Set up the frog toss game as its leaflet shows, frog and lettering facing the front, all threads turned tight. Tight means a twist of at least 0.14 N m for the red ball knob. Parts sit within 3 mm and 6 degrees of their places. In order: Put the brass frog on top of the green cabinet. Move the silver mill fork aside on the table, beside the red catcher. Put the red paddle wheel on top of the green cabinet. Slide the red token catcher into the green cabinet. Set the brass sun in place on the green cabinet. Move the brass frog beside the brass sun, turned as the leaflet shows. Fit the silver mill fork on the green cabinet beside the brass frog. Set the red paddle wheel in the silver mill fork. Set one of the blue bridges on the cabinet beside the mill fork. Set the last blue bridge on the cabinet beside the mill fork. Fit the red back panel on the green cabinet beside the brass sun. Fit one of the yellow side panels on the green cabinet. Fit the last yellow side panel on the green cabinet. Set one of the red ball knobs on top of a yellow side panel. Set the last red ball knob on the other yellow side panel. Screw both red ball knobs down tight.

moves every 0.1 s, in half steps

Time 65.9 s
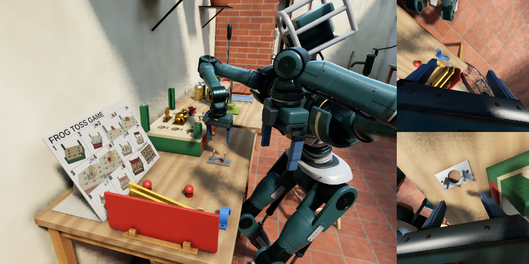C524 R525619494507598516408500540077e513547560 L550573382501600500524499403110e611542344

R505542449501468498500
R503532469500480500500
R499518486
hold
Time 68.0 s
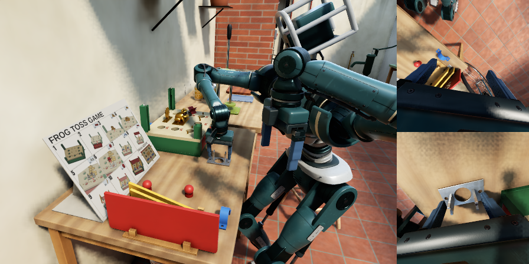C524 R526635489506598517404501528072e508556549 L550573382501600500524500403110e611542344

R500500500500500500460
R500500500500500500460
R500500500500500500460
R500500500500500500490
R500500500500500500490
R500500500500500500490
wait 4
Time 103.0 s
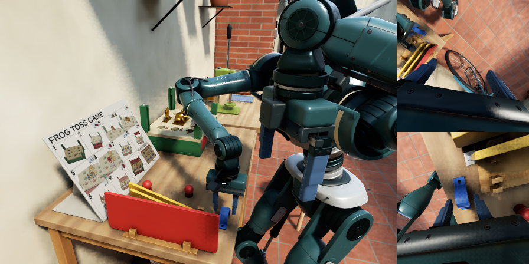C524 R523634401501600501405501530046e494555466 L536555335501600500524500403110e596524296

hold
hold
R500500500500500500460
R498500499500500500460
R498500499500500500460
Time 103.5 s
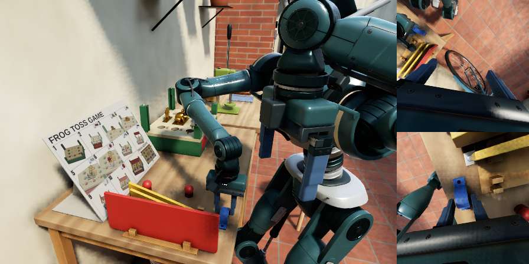C524 R523634401501600500405501530032e494556466 L536555335501600500524500403110e596524296

R500500500500500500464
hold
hold
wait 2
R496482507500504500500
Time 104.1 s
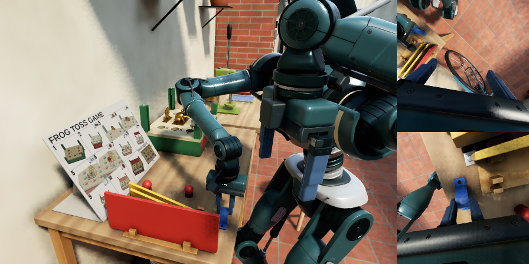C524 R523634401501600500405501530026e494556466 L536555335501600500524500403110e596524296

R490462517500512500500
R475446541500532500500
R463442564501550498500
R454450582503564499500
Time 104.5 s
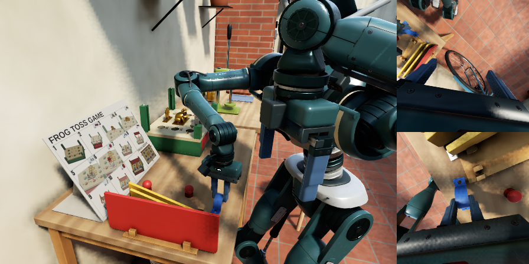C524 R518624409501600500413501550026e492550477 L536555335501600500524500403110e596524296

R453460591503570499500
R454466594503574499500
R456468595500574500500e520474613
R457468596502574501500
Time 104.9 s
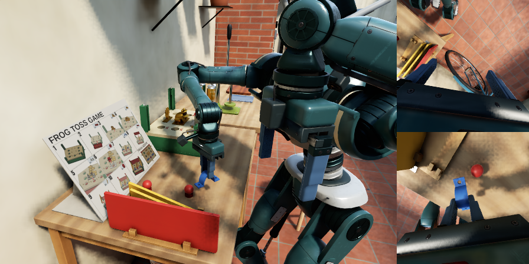C524 R509616428502600500450501587026e493545500 L536554335501600500524500403110e596524296

R461468598503574499500
R465470596503574499500
R466470597502574501500
R468468598500574500500
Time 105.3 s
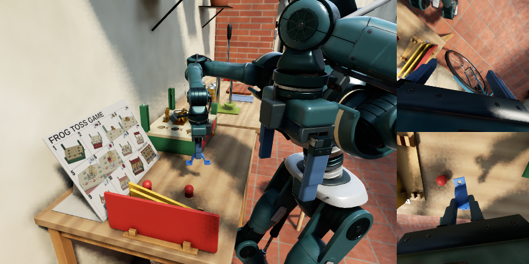C524 R502610446502600500495500600026e503542523 L536555335501600500524500403110e597524296

R471468600501572498500
R474468599503572499500
R476468600503574499500
R479468600502574501500
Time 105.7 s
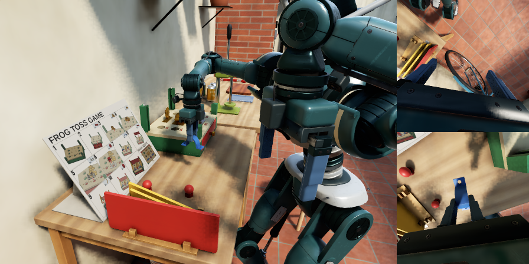C524 R497604467502600500547499588026e519541541 L536555335501600500524500403110e597524296

R482468602502574501500
R486468602503572499500
R486468602501572498500
R490472604500574500500
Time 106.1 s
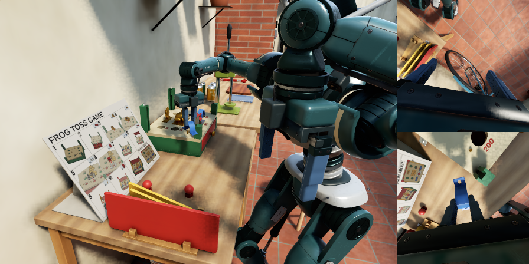C524 R493596492502600499589499546026e536543553 L536555335501600500524500403110e597524296

R492476605502574501500
R494494602503570499500e568518523
R495516596503566499500e563520515
R498538579500554500500e553518509
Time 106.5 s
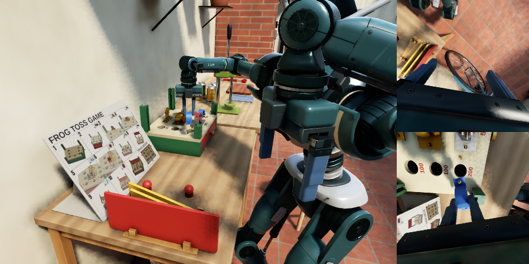C524 R492595513502600499600498496026e552546558 L536555335501600500524500403110e596525296

R499546558500540500500e541514506
R502542539500528500500
R501530524502518501500
R500516512502508501500
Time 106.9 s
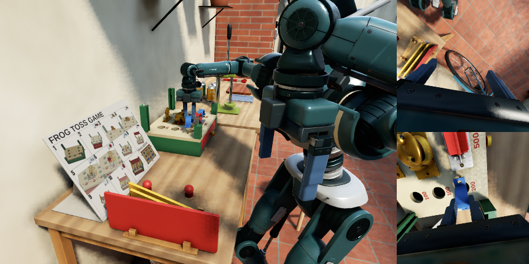C524 R493603523501600499596499473026e558548559 L536554335501600500524500403110e596524296

hold
R500500500
hold
R500502500
R503512499
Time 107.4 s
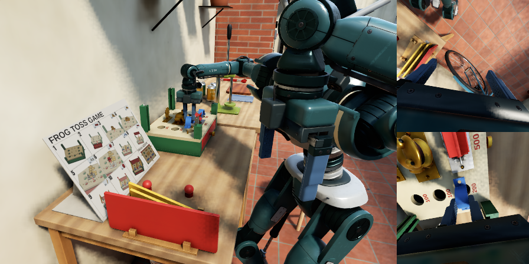C524 R493604523501600500596499473026e558548559 L536555335501600500524500403110e596524296

R506522499498502499500
R504524498
R500520500500500500500
R500518500
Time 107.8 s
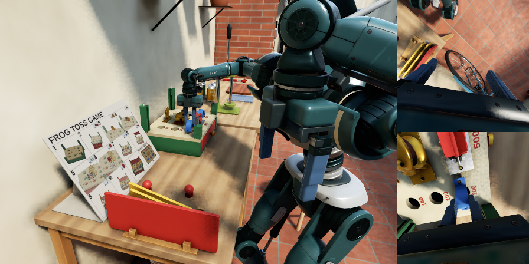C524 R493609523501600500596498472026e559548559 L536555335501600500524500403110e596524296

R500516500
R501516498
R501514498
R501510498
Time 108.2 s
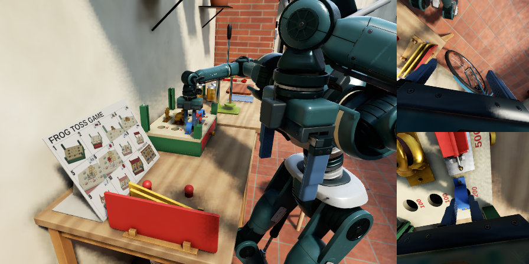C524 R493611523501600500596499472026e558548559 L536554335501600500524500403110e596524296

hold
R500508500
hold
R500508500499500497510
R500504500500500500508
R503500499500500500517
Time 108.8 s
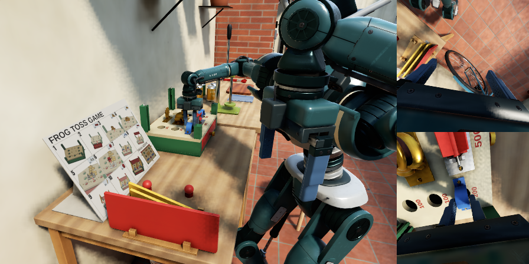C524 R493612523501600500596499472034e558548559 L536555335501600500524500403110e596524296

hold
hold
R500498500
R499496502
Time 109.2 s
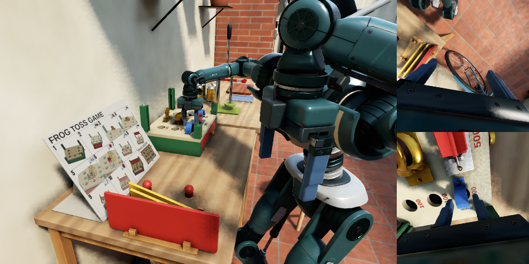C524 R494611523501600500596499472043e559548559 L536554335501600500524500403110e596524296

R500478500
R499460494500498500500
R492444467500488500500
R485440437503478499479
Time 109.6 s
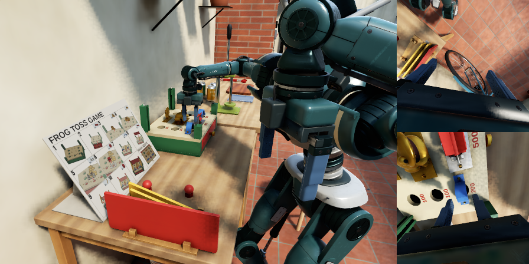C524 R493604521501600500597499475043e557548559 L536554335501600500524500403110e596524296

R478454406506468499500
R473476387506462499500
R472490377503460499500
R471492376503460499500e386468441
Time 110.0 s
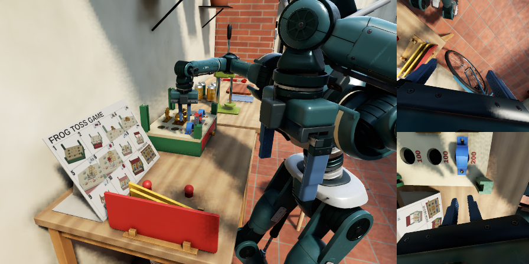C524 R488597502501600503600499497022e537543553 L536555335501600500524499403110e596524296

R471492376503458499500
R469492378502458501500
R471496376502458501500
R469494375503460502500
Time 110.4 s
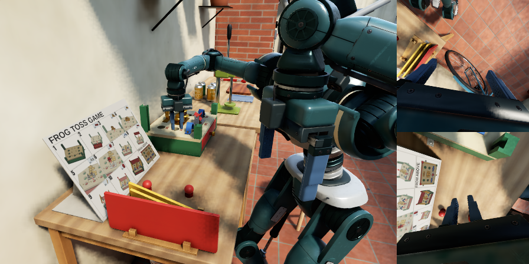C524 R480596472500600506595498530022e514538536 L536554335501600500524499403110e596524296

R469494375503460502500e420478394
R471496376503460502500e432480390
R469500375501458503500e442488384
R467502374501458503500
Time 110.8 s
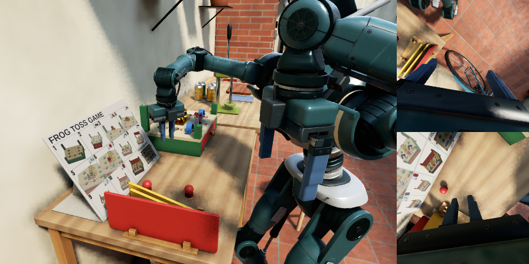C524 R474595446497600508582498557022e499534513 L536555335501600500524499403110e596524296

R467504374502458504500
R467504374502458504500
R467506374500460504500
R466510376500460504500
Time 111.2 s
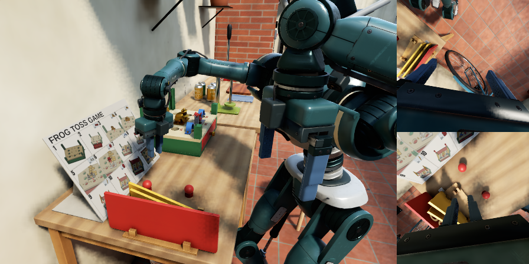C524 R467596420493599508562498579022e492535487 L536554335501600500524499403110e596524296

R467512379500460504500
R468512384501462506500
R473512399500468504500
R477512420500474504500
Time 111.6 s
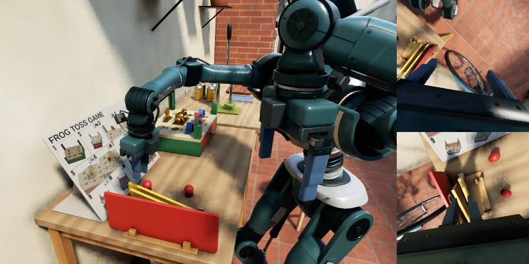C524 R461599396489599506539498592022e494538462 L536555335501600500524499403110e596524296

R481508444500480504500
R485506463501486503500
R490502482499494502500
hold
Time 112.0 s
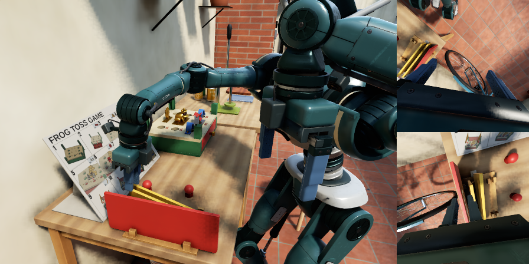C524 R458600387488599505529498596022e498540451 L536555335501600500524500403110e596524296

hold
hold
hold
hold
R515500495499500497500
